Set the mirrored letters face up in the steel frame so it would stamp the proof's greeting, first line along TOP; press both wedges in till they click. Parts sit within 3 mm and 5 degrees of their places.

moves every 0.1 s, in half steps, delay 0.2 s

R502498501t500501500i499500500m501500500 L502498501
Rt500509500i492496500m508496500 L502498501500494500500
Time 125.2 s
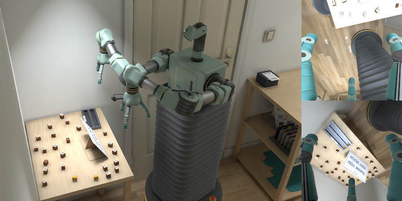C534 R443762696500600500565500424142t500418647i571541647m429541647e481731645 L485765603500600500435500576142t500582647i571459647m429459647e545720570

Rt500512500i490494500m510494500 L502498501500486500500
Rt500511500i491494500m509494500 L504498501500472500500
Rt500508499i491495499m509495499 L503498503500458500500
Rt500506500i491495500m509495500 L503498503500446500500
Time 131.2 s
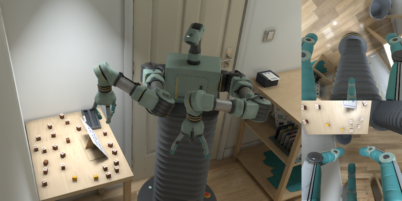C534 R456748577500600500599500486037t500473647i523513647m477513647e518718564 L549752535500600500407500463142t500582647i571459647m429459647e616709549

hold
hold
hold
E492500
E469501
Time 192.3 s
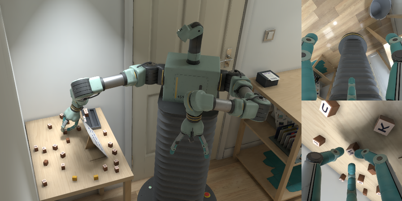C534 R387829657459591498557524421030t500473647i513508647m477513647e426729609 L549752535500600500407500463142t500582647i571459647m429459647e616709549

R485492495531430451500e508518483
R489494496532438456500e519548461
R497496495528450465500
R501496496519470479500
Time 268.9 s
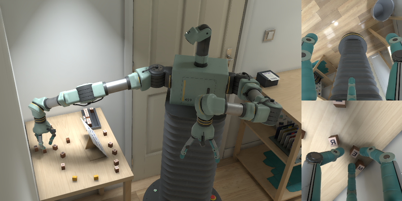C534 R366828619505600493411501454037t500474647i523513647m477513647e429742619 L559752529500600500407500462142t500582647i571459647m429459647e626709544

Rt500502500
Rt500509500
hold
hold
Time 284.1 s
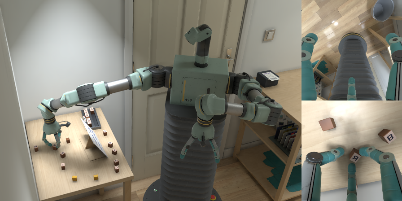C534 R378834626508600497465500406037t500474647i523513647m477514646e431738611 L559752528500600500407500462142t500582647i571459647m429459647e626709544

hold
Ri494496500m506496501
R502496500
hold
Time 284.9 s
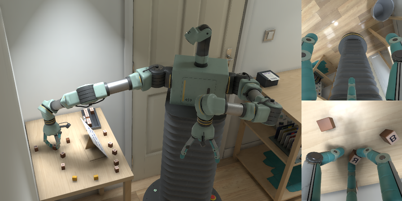C534 R378835626508600496465500406029t500474647i518510647m482510647e431739612 L559752528500600500407500462142t500582647i571459647m429459647e626709544

Ri494500498m507498497
Ri494500498m507499497
Ri493500498m508499497
hold
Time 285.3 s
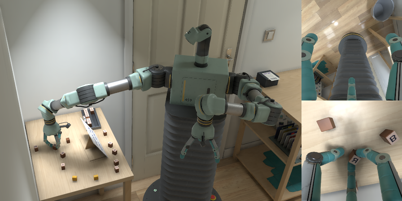C534 R378835626508600496465500406027t500474647i517509647m483509646e431739612 L559752528500600500407500462142t500582647i571459647m429459647e626709544

hold
R504474501
R505452505500502500500
R512434519500516500500e500448490
R525436543498536498500e500442498 Le494502499
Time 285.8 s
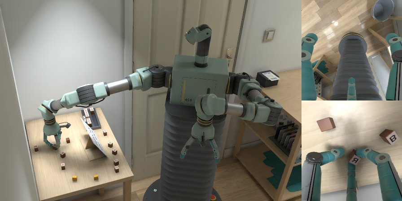C534 R378834626508600497465500407027t500474647i517510647m483509646e431739611 L559752528500600500407500462142t500582647i571459647m429459647e626709544

R545454576497568495500e495452511
R561476604495592495500
R569492622495610495500
R572496627493614494500
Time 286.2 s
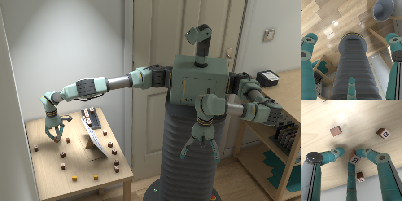C534 R381824632508600494447499415027t500474647i517510647m483509646e431728611 L559752528500600500407500462142t500582647i571459647m429459647e626709543

R573496625493616496500
R574498625492614498500
R575498623492614498500
R574498625492614500500
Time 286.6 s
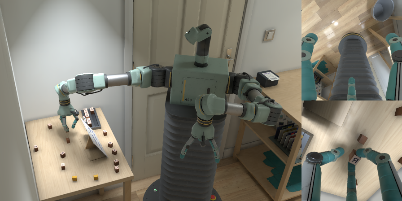C534 R393823653504599486405499468027t500474647i517510647m483509646e429726617 L559752529500600500407500462142t500582647i571459647m429459647e626709543

R574496625493614503500
R574496625495614503500
R573496623495614505500
R572498619495610505500
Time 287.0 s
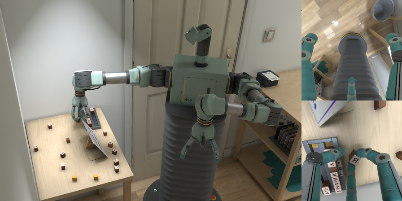C534 R406823675492598482407499538027t500474647i517510647m483509646e425728629 L559752528500600500407500462142t500582647i571459647m429459647e626709543

R560504597497592505500
R545510572499566504500
R524508538500536502500
R513502517
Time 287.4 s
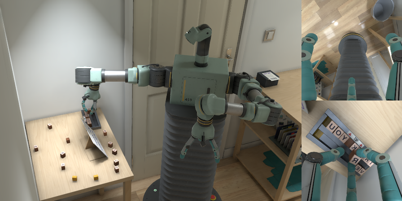C534 R418823696479597489451499587027t500474647i517510647m483509646e424731643 L559752529500600500407500462142t500582647i571459647m429459647e626709543

R503498505500504500500
hold
hold
R503514503502496500500
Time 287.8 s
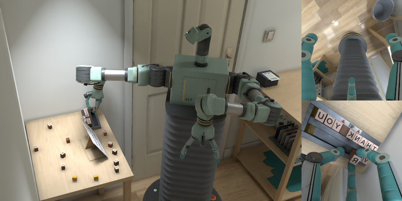C534 R420825701477597493466499594027t500474647i517510647m483509646e424732647 L559752528500600500407500462142t500582647i571459647m429459647e626709543

R503528505503494503500
R503532507
R501522506504498501500
R501510504502500500500
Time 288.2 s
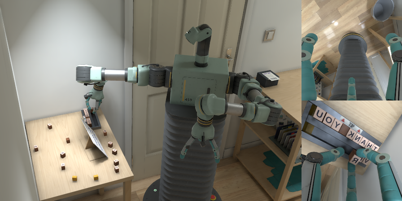C534 R421827701476597493465498594027t500474647i517510647m483509646e424732648 L559752528500600500407500462142t500582647i571459647m429459647e626709543

R503504503
R503500503501500496500
R502500502502500492500
R496502499505500485500
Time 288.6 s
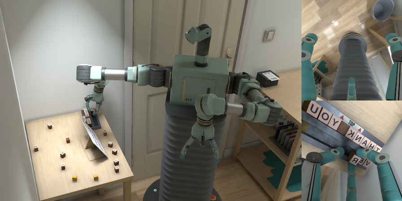C534 R420830702476597495464496593027t500474647i517510647m483509646e424733650 L559752528500600500407500462142t500582647i571459647m429459647e626709543

R494502499506500481500
R494504501506500481500
R495502503505500485500
hold
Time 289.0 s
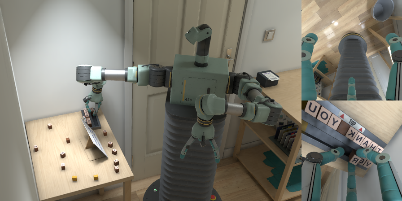C534 R420831702483599497464497593027t500474647i517510647m483509646e424732648 L559752529500600500407500462142t500582647i571459647m429459647e626709543

R499498504501500496500
hold
hold
hold
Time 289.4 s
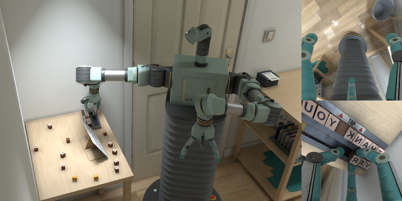C534 R419832702490600499464497593027t500474647i517510647m483509646e424732646 L559752528500600500407500462142t500582647i571459647m429459647e626709543

Ri502501500m493504500
Ri504502500m490506499
Ri505503500m492505498
Ri503502500m494504499
Rm499500501
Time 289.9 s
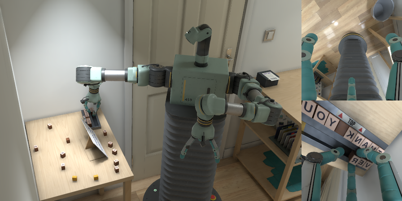C534 R419832702490600499463497593032t500474647i518510647m479512646e424733647 L559752528500600500407500462142t500582647i571459647m429459647e626709543

Ri501501501m502499501
Ri500500502m503498501
Ri499499502
Ri499498502
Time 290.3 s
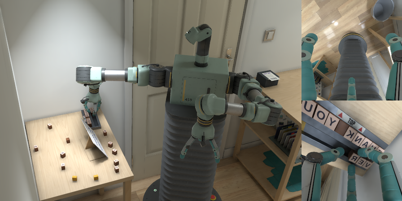C534 R419832702490600499464497593036t500474647i520511646m474514646e424733647 L559752528500600500407500462142t500582647i571459647m429459647e626709543

R502498500i499498501
Ri499498500
Ri501499498
Ri502501497
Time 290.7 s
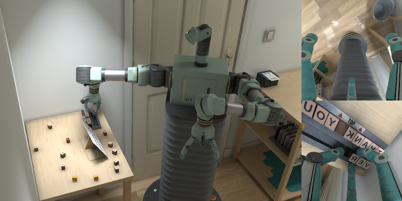C534 R419832702490600499464497593033t500474647i518510648m477513646e424733647 L559752528500600500407500462142t500582647i571459647m429459647e626709543

hold
Ri501502500
R502494502
R502478502
R500462500500498500500
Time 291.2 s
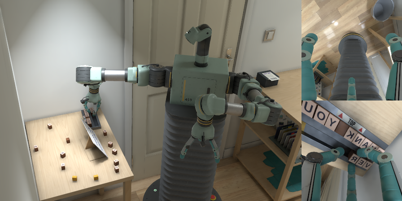C534 R419832702490600499463497593034t500474647i519510646m477513646e424733646 L559752528500600500407500462142t500582647i571459647m429459647e626709543

R485458484500482500500
R465468464500462498500
R435482434502432498500
R414492409504406499500i501500500
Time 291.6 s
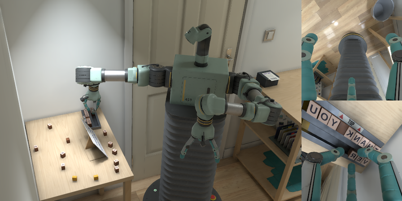C534 R419827702491600499461497592034t500474647i519511646m477513646e424732643 L559752529500600500407500462142t500582647i571459647m429459647e626709543

R406496389504388499500
R412498382504384499500
R422496382504384499500
R432496380504384501500e515480442
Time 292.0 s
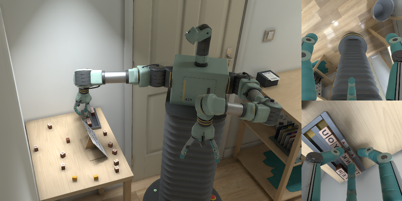C534 R405825687493600497421496561034t500474647i520511646m477513646e425730632 L559752528500600500407500462142t500582647i571459647m429459647e626709543

R443496379503384503500
R452496375503384503500
R463498373503384505500
R472496371503384505500
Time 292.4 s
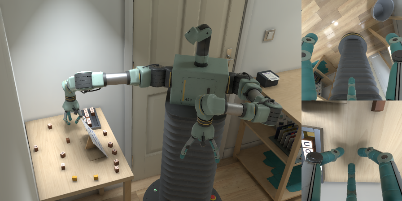C534 R392825665496600496400496494034t500474647i520511646m477513646e427726621 L559752528500600500407500462142t500582647i571459647m429459647e626709543

R484496369501384504500e521478451
R494496370501384504500e523476454
R505496368499384504500e525476454
R514496366499384506500e527478451
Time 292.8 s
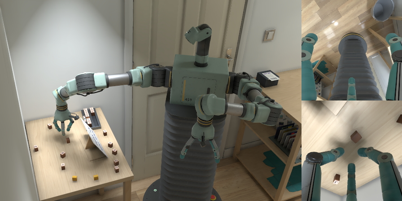C534 R386825642497600495429495429034t500474647i520511646m477513646e431723611 L559752528500600500407500462142t500582647i571459647m429459647e626709543

R526496364499382506500e529476451
R535496362499382506500e531476452
R545496361497384503500e533480452
R551496362497388503500
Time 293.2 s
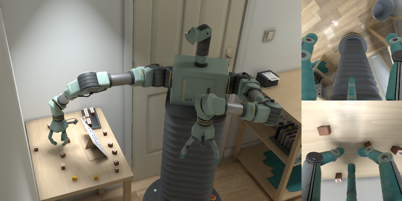C534 R387826618499600493494493400034t500474647i520511646m477513646e436718603 L559752528500600500407500462142t500582647i571459647m429459647e626709543

R550506384497408503500e534504448
R539514417498432502500e534522448
R524514456498462500500e520530464
R512506484
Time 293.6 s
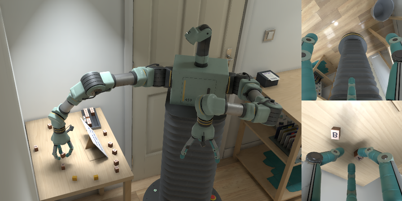C534 R395826593501600492559493419034t500474647i520511646m477513646e442714595 L559752528500600500407500462142t500582647i571459647m429459647e626709543

hold
hold
hold
R504504501500506502500i503502500
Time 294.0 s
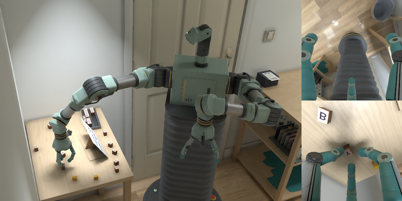C534 R398828588503600492571492430034t500474647i520511646m477513646e444717591 L559752528500600500407500462142t500582647i571459647m429459647e626709543

R502512498500510502500e507522487
R504522499500510502500e508536481
R502524500500508502500e509544479
R502524502e510540482
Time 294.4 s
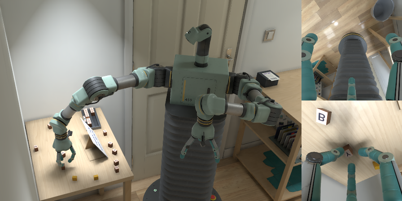C534 R398829588502600492569493428036t500474647i522512646m477513646e444718590 L559752528500600500407500462142t500582647i571459647m429459647e626709543

R502518502e505534489
Re501522494
R504502501
hold
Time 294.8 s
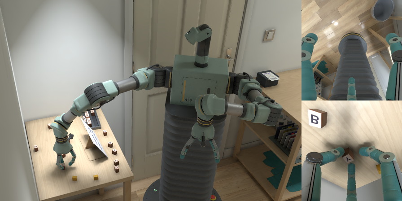C534 R398834587501600492567493426037t500474647i523513647m477513646e446723588 L559752528500600500407500462142t500582647i571459647m429459647e626709543

hold
Rt500507500m507497501
hold
Rt500506500
hold
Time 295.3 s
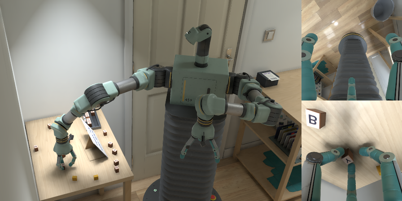C534 R398835587501600491567493426035t500475647i523513647m478512646e446724587 L559752528500600500407500462142t500582647i571459647m429459647e626709543

Rt500503500m503498499
Rt500503499m504496498
Rt500504499m504495497
Rt500504498m505494496
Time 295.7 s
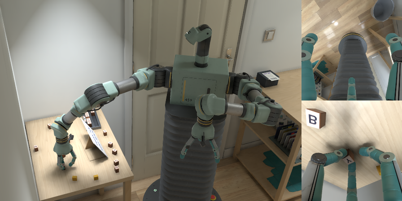C534 R398835587501600491567493426028t500480647i523513647m482511647e446724587 L559752528500600500407500462142t500582647i571459647m429459647e626709543

Rm505493496
Rt500505497
hold
hold
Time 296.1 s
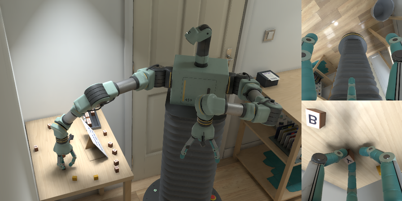C534 R398835587501600491567493426027t500480647i523513647m484510646e446724587 L559752528500600500407500462142t500582647i571459647m429459647e626709544

hold
R502474502e511496488
R503452507500502500500e518482482
R507420524498508500500e519450488
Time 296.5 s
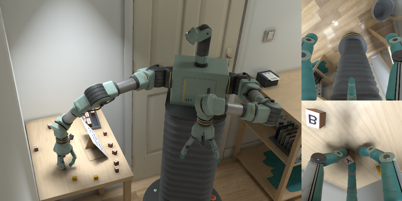C534 R398835587501600491567493426027t500480646i523513647m484510646e446724587 L559752528500600500407500462142t500582647i571459647m429459647e626709543

R515404553498520500500e514422503 L503498503
R522392595498536500500e505398526
R530390630498550500500e499394541
R533390653498560500500
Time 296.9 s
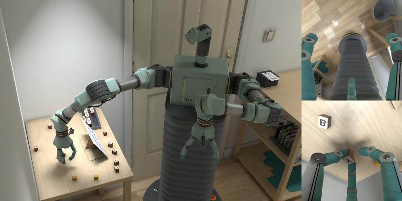C534 R399824591501600491563492423027t500480646i523513647m484510646e448716586 L559752528500600501407500462142t500582647i571459647m429459647e626709543

R536392660496562501500
R536396658498562502500
R538406658498562502500
R536436658498562500500e484458564
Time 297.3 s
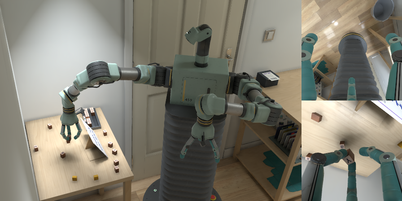C534 R404804615497599489535491407027t500480646i523513647m484510646e448696595 L559752529500600500407500462142t500582647i571459647m429459647e626709543

R536474658498564502500e465484574
R536526658498564502500
R536568658498562502500
R536596658500562502500
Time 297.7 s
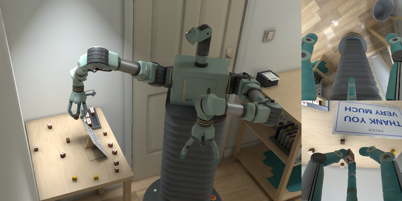C534 R410792643492599489497489401027t500481646i523513647m484510646e445687608 L559752528500600501407500462142t500582647i571459647m429459647e626709543

R535604657500562502500
R536606658501562504500
R536602651501560504500
R533584626501550504500
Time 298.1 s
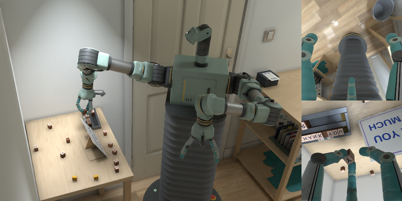C534 R416807671487599492459487409027t500481646i523513647m484510646e432700627 L558752529500600500407500462142t500582647i571459647m429459647e626709543

R525558592500538502500
R513530550500520502500
R505510522
hold
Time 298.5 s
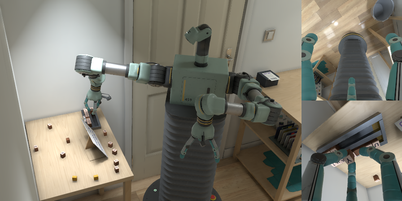C534 R421823694483599497433486427027t500481646i523513647m484509646e425717645 L559752529500600500407500462142t500582647i571459647m429459647e626709543

R502498500502500500500
hold
hold
R503512505501496496500
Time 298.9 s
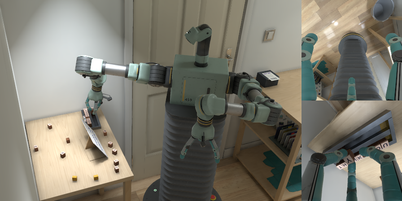C534 R422825697483598497431486429026t500481646i523513647m484509646e424720648 L559752528500600501407500462142t500582647i571459647m429459647e626709543

R503524505499492494500
R503530507499492494500
R501522506
R503512505
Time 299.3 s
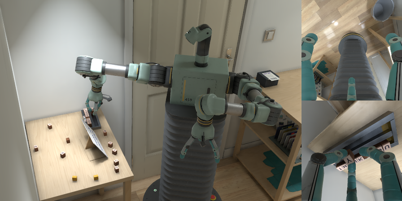C534 R422827697485599498432488428026t500481646i523513647m484509646e424721648 L559752529500600500407500462142t500582647i571459647m429459647e626709543

R503504503
R504500501501500496500
R502500500504500493500
R498502502505500485500
